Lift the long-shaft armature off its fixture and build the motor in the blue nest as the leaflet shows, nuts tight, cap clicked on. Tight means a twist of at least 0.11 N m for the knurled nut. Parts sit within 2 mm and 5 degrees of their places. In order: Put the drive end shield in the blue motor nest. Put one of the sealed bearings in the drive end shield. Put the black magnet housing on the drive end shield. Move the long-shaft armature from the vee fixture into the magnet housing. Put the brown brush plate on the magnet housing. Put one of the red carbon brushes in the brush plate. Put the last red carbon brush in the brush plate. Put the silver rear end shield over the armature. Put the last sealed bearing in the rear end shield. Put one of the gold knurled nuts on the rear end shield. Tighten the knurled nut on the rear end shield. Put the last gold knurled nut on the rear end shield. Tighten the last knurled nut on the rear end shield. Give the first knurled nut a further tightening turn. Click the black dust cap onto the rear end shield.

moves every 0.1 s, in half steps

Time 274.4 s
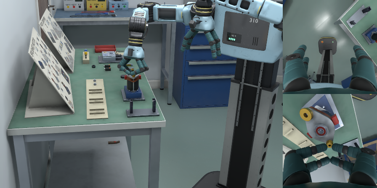C524 R492637610491597476593500462009t518487607i519513607m481508608r481492608e508585699 L557597576500600500420500560112t519566631i519434631m481434631r481566631e626560548

R504476500t500493502i500508502m500511501r500489501
R504476500i500504502r500491501
R504482500
Rm500502500
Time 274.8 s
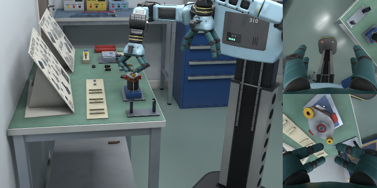C524 R492634610490596476593500462023t518480609i519520609m481519609r481481609e508584699 L558596576500600500420500560112t519566631i519434631m481434631r481566631e626560548

hold
Ri500501500m500501500
hold
hold
R503482501t500493503i500507503m500507503r500493503
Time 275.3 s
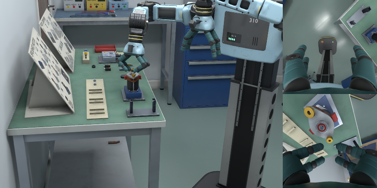C524 R492633610490596476593500462024t518480609i519520609m481520609r481480609e508584699 L557596576500600500420500560112t519566631i519434631m481434631r481566631e626560548

R501470508
R496464536504500498500
R487470573507500497500
R479480612513500495500m500502500r500498500
